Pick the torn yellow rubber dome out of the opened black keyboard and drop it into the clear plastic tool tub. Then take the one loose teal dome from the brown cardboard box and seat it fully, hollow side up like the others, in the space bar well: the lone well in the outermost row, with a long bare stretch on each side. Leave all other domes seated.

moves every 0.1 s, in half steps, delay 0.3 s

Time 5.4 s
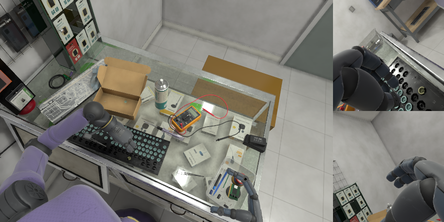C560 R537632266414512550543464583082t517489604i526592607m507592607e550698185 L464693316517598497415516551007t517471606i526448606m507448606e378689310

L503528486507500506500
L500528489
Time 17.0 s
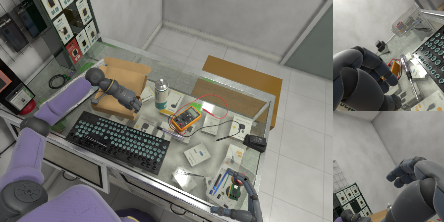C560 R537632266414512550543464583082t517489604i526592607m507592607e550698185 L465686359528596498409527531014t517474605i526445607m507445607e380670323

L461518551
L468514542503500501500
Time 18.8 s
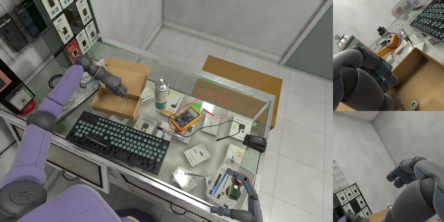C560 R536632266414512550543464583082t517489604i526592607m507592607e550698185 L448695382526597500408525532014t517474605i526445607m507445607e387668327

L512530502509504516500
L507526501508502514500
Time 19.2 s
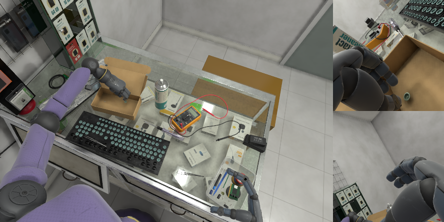C560 R537632266414512550543464583082t517489604i526592607m507592607e550698185 L450702383515599506407512535014t517474605i526445607m507445607e389668327

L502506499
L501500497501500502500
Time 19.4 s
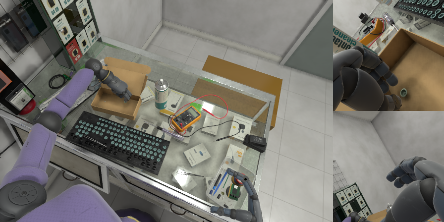C560 R537632266414512550543464583082t517489604i526592607m507592607e550698185 L450705383510599508407506536014t517474605i526445607m507445607e391669328

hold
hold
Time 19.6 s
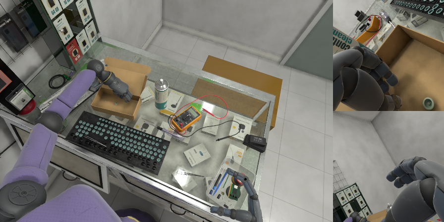C560 R537632266414512550543464583082t517489604i526592607m507592607e550698185 L451707383508599510407504537014t517474605i526445607m507445607e392669328

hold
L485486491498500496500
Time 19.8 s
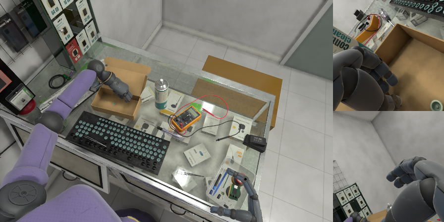C560 R536632266414512550543464583082t517489604i526592607m507592607e550698185 L451707383508599510407504537014t517474605i526445607m507445607e392669328

L472474486496500495500
L462466481495500493500e461486495
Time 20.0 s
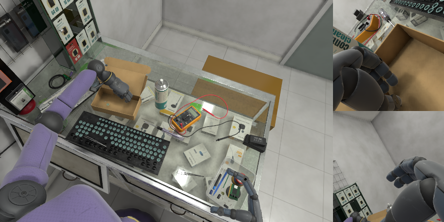C560 R537632266414512550543464583082t517489604i526592607m507592607e550698185 L451707383508599510407504537014t517474605i526445607m507445607e392669328

L461466479495500493500
L462466481495500493500
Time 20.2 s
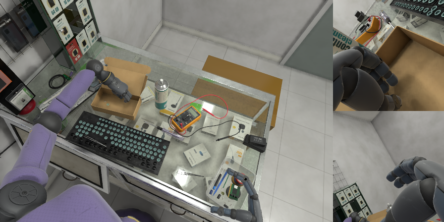C560 R537632266414512550543464583082t517489604i526592607m507592607e550698185 L450706383509599509407505537014t517474605i526445607m507445607e391669327

L466470482493500494500
L472474484496500495500
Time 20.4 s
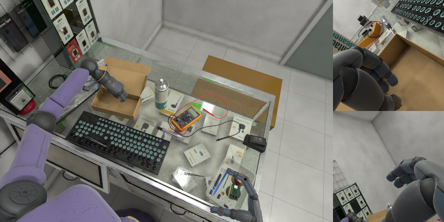C560 R537632266414512550543464583082t517489604i526592607m507592607e550698185 L446703381511599507407507537014t517474605i526445607m507445607e386668327

L478478488497500497500
L488486492
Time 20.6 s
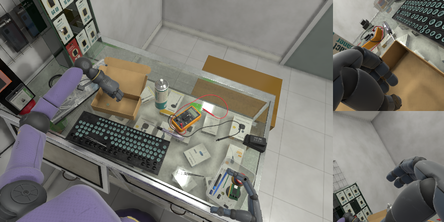C560 R536632266414512550543464583082t517489604i526592607m507592607e550698185 L442699379513599506408510537014t517474605i526445607m507445607e382666326

L496494495
hold
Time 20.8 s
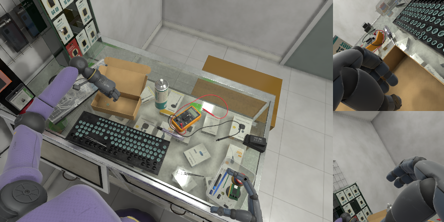C560 R537632266414512550543464583082t517489604i526592607m507592607e550698185 L438696378515599504408513537014t517474605i526445607m507445607e378665325

hold
L497498497500494500500
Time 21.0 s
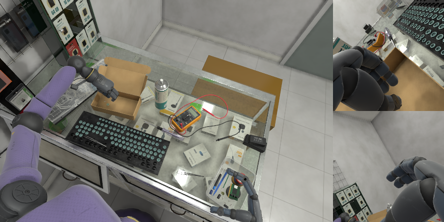C560 R537632266414512550543464583082t517489604i526592607m507592607e550698185 L438695377516599503408514537014t517474605i526445607m507445607e377665324

L494500496501486502500
L492502497501480502500
L492502497499476503500
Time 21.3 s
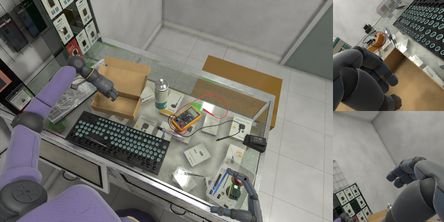C560 R537632266414512550543464583082t517489604i526592607m507592607e550698185 L437695377516599503408514536014t517474605i526445607m507445607e377665324

L490504496500472504500
L488504496500470506500
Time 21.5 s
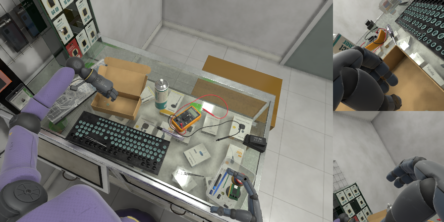C560 R537632266414512550543464583082t517489604i526592607m507592607e550698185 L437696377515599504406513532014t517474605i526445607m507445607e375664323

L486504497500468506500
L486506497502466504500
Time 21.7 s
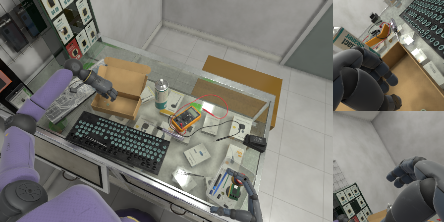C560 R536632266414512550543463583082t517489604i526592607m507592607e550698185 L436697377513599505403512521014t517474605i526445607m507445607e372664322

L488506496502466504500
L488504496500466504500
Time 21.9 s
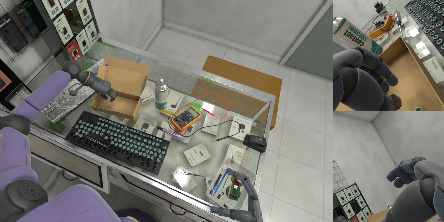C560 R536632266414512550543464583082t517489604i526592607m507592607e550698185 L434697378510599506401509510014t517474605i526445607m507445607e368662320

L490504498500468506500
L490504498500470504500
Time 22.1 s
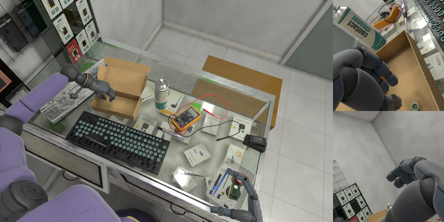C560 R536632266414512550543464583082t517489604i526592607m507592607e550698185 L432698378507599508400508497014t517474605i526445607m507445607e364659318

L492504497500474504500
L494506496502478504500
